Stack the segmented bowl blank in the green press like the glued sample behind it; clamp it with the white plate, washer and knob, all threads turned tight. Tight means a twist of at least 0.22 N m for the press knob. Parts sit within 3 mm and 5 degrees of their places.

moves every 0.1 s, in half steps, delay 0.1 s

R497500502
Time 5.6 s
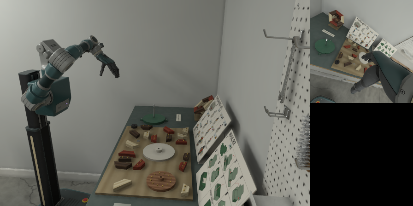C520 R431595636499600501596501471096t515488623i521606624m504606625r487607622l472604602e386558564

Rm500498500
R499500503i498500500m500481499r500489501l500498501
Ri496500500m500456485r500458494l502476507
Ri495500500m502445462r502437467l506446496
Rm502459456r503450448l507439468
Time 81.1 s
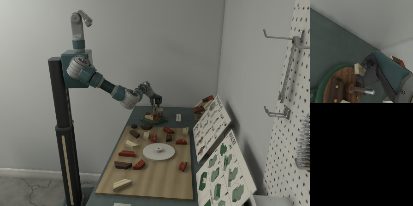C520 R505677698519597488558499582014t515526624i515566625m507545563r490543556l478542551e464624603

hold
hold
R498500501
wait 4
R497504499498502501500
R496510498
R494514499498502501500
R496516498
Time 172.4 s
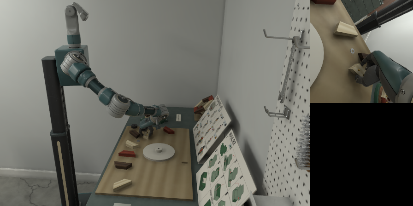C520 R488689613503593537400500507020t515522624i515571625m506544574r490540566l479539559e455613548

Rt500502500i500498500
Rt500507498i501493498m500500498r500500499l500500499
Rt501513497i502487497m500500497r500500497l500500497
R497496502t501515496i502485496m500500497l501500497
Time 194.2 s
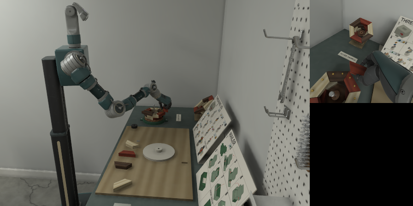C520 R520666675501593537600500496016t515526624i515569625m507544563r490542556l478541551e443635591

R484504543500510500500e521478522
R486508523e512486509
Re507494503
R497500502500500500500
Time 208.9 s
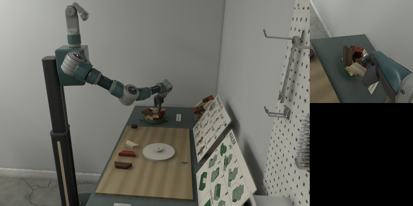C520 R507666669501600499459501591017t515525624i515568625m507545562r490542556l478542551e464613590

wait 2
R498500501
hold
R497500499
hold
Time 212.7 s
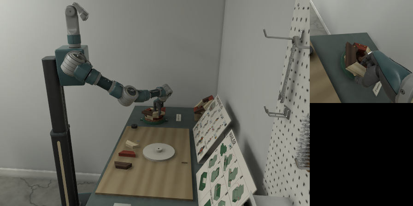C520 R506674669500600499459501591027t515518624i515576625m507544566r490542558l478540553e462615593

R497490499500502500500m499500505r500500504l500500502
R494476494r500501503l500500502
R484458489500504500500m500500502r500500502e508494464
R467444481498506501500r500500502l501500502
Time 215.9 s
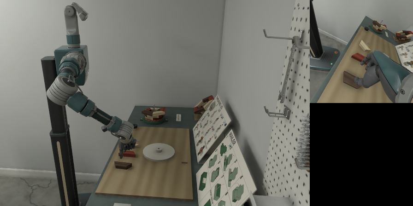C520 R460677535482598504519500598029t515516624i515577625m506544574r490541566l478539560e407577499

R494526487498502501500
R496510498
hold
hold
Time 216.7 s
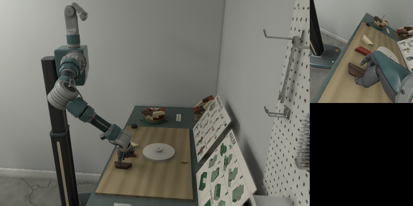C520 R459684530481598503520500598026t515519624i515575625m506544574r490541566l478539560e407582500

R499520503t500504500i500495500
R497512502
R497504502t500503500i499495500
Rt500501500i499500500e506500501
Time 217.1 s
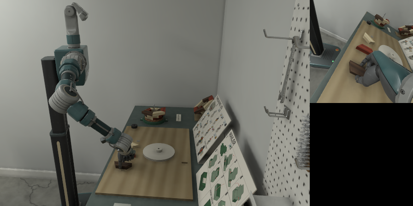C520 R459688530481598504520500598019t515523624i515570625m506544574r490541566l478539560e407587501

R499500503t500505499i500495499r500500499
Rt501511498i502489497m500500497r500500497l501500498
Rt501515497i502484496
R497496502m500500497r500500497l501501497
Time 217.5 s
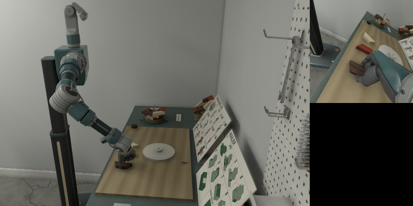C520 R459688530481598503520500598017t515524624i515568625m506544572r490541564l479539558e408586501

R497482502t501515496i502485496m500500497r500500497
R501466506m500500497r500500497l501500498
R506448522500502500500m500500497r500500497l500500498
R513440544502504499500i502485496m500500497r500500497l500500498
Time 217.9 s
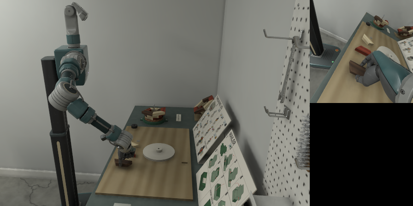C520 R459684531481598503520500598017t515524624i515568625m506544568r490540561l479540556e407583500

R523450571502506499500
R529466593500506500500m500500497r500501497l500501498
R533476602500506500500
R534480604500506500500
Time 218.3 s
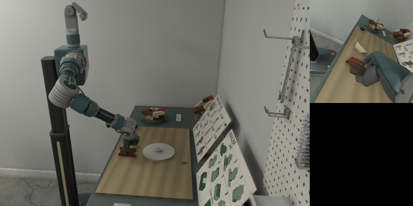C520 R465674547481598504524500597017t515524624i515568625m506544565r490541558l479540553e408580500

R532482605502506499500m500501498r499501499l500501498
R532480605502508499500
R532480605500508500500
R532482605500508500500r500501499
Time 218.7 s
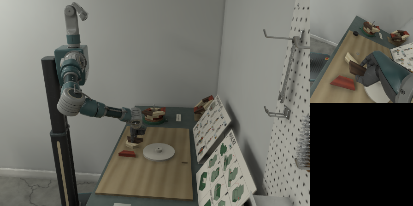C520 R473670569482598506529500596017t515524624i515568625m506545563r490542557l478542551e413591504

R532482605500508500500
R532480605502508499500e550546539
R531482603502508499500
R531482603499508498500
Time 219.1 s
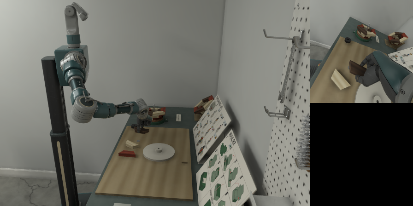C520 R481667592482598507534500594017t515524624i515568625m506545563r490543556l478542551e423603511

R531482603499508498500
R532480605502508499500
R531480603502508499500
R531482603500508500500
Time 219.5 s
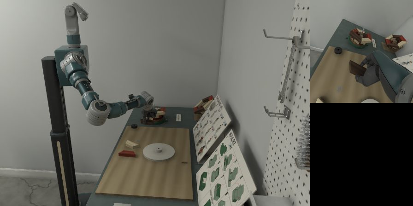C520 R489663614483598508540500592017t515524624i515568625m506545563r490543556l478542551e435612524

R531482603500508500500
R531482603499508498500
R531482603501508497500
R531482603502508499500
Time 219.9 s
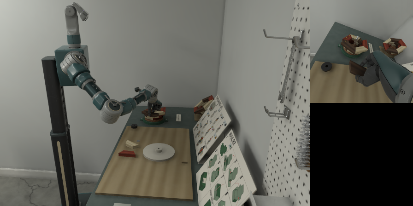C520 R497660636483598508545500589017t515524624i515568625m506545563r490543556l478542551e448618541

R531482603500508500500
R531482603499508498500
R531484603499508498500
R528486602501506497500
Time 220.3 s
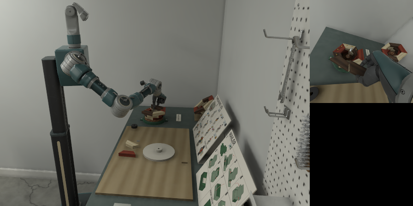C520 R505656659484598509550500587017t515524624i515568625m506545563r490543556l478542551e457619562

R525490605502506499500e526480599
R521498607502508499500
R516510605501508497500
R508524603499506498500
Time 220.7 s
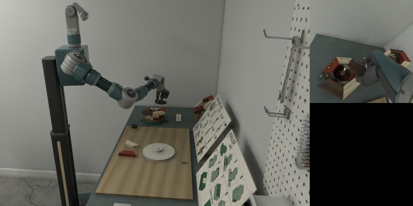C520 R511655682484598510555500584017t515524624i515568625m506545563r490543556l478542551e463615584

R501532589499504498500e501474589
R495536571502504499500e503470566
R495534541502504499500e502478541
R493530519e499490522
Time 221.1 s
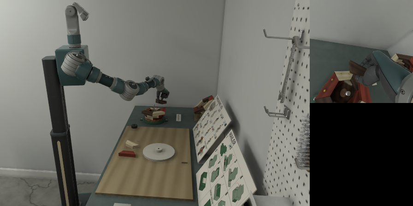C520 R511663700484598510557501582017t515524624i515568625m506545563r490543556l478542551e463610603

R493518504502502499500e500496507
hold
hold
hold
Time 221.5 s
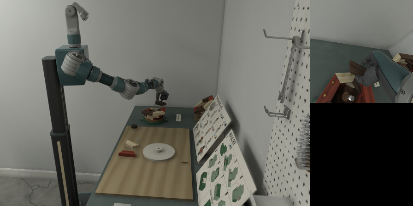C520 R511666701485598511558500581017t515524624i515568625m506545563r490543556l478542551e463609605

hold
hold
R497498499499500498500
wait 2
R496504498498502501500
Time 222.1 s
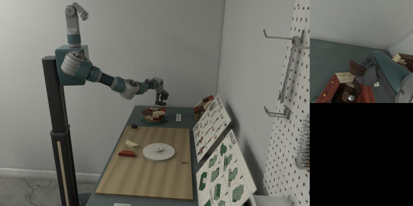C520 R511666701486598510558500581017t515524624i515568625m506545563r490543556l478542551e463609605

R495510496e503496501
R495516496498502501500e504494500
R497518495e502496503
R495516496e501496502
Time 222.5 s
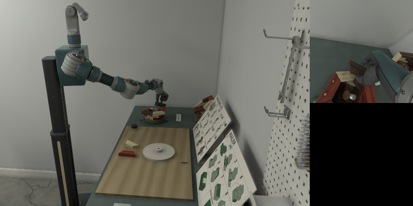C520 R511669700485598509559501581017t515524624i515568625m506545563r490543556l478542551e464608604

R493512497e501496502
R496508498e501496502
R496506498e502496503
R497506499e502492503
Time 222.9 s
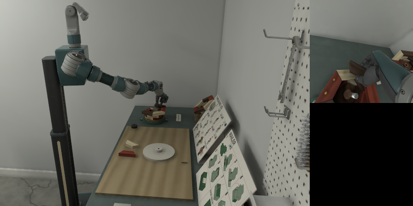C520 R510671699485598509559501581017t515524624i515568625m506545563r490543556l478542551e464607604

R497506499e503492505
R497506499e501496506
R497508499e501496506
R497506499
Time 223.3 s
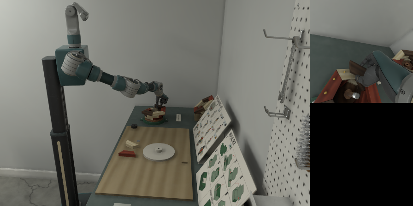C520 R510673699485598510559501581017t515524624i515568625m506545563r490543556l478542551e465606604

R496504500
hold
hold
Rt500511497i501489497
R498500501t500504499i500496499
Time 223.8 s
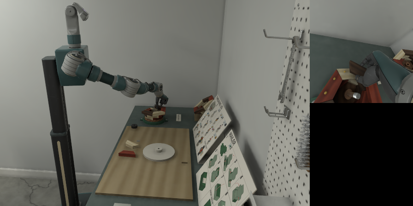C520 R510674699485598510559501581017t515524624i515568625m506545563r490543556l478542551e465606605

Rt500499500i500501500
Rt500499500
Rt500498500i500502500
Rt500498500i500502500
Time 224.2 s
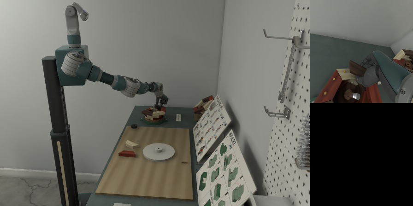C520 R510674699485598509559501581020t515522624i515570625m506545563r490543556l478542551e465606605

Rt500495500i500506500m500500502r500499501l500499501
Ri500506500m500499506r500497503
Ri500505500r500498506l500499504
Rm500500506
R497496499m500500506r500500503l501499506
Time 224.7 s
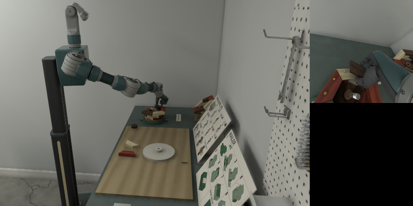C520 R510674699485598509559501581028t514517624i515576625m506544568r490540559l478540552e465606605

R501484497r500500502l501500503
R506470491500498500500m500500503r500500502l500500503
R509460473500496500500r500500502l500500502
R510456451501496502500r500500502
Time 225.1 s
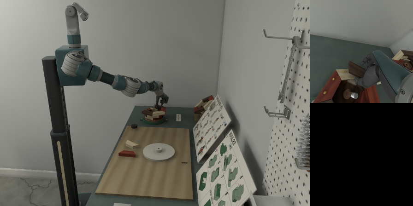C520 R511671699485598509559501581028t514517624i515577625m506544574r490540563l478540557e466605604

R503466425502494503500r500500502
R493480405502490503500r500500502e513498403
R482492398502490503500l501499501e506498395
R474498401502492503500
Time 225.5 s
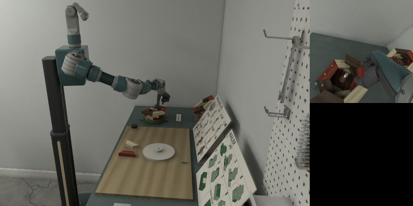C520 R512664684483598510555501584029t514517624i515577625m506544574r490540565l478540559e470603586

R469504404502492503500
R464508404502490503500
R463510406500490504500
R461512407500490504500
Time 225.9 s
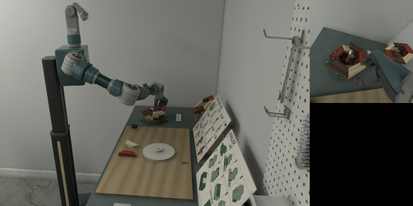C520 R505664662481598511549500587029t514517624i515577625m506544574r490540566l479539560e467604564

R462510408501490506500
R461512407501490506500e465494421
R461510407502488503500
R462512408502488503500
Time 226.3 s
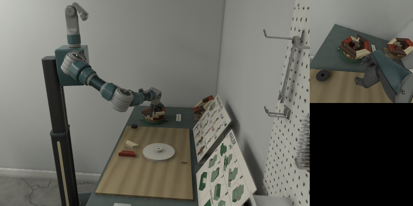C520 R497667641476597510543501590029t514517624i515577625m506544574r490540566l479539560e459604545

R462512408501490506500
R462510408501490506500
R463510406500488504500
R463512406500488504500
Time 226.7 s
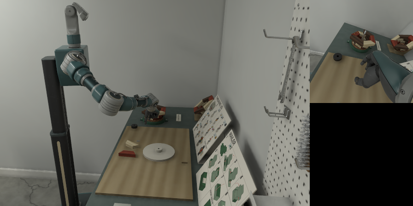C520 R489669621473596510535500594029t514517624i515577625m506544574r490540566l479539560e449603529

R462512408500490504500
R462512408500490504500e453476451
R461512407500490504500e456474456
R461512407500490504500e454476460
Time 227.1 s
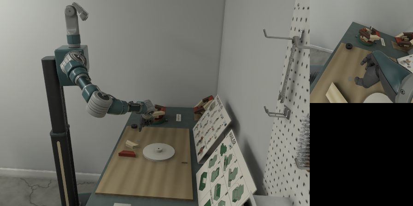C520 R480671600469595509527500596029t514517624i515577625m506544574r490540566l479539560e437599518

R461512407500490504500e455478465
R461512407500492504500e459476469
R462512408500492504500
R463514410499494503500
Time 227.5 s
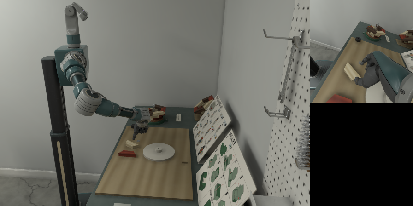C520 R472674579466594508521500598029t514517624i515577625m506544574r490540566l479539560e427593509

R468522421499494503500
R473528437
R482530459499496503500
R490528480
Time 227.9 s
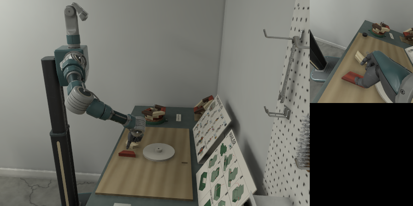C520 R465679561464593507517499599029t514517624i515577625m506544574r490540566l479539560e421590506

R495518496
hold
hold
hold
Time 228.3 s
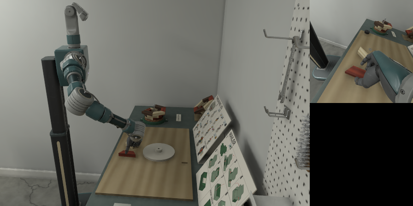C520 R464683559463593506516500599029t514517624i515577625m506544574r490540566l479539560e421591506

R497512502t500504500i500495500
R498524504
R498526504t500504500i500495500
R498520504t500503500i500495500
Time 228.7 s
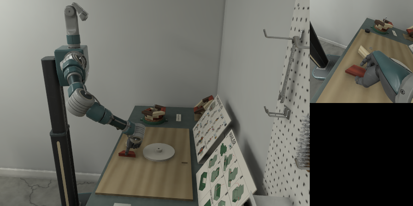C520 R463686559463593506516500599023t515520624i515573625m506544574r490540566l479539560e421593507

R497512502t500503500
R498506501t500503500i500495500
Rt500503500i500495500
Rt500501500i500497499
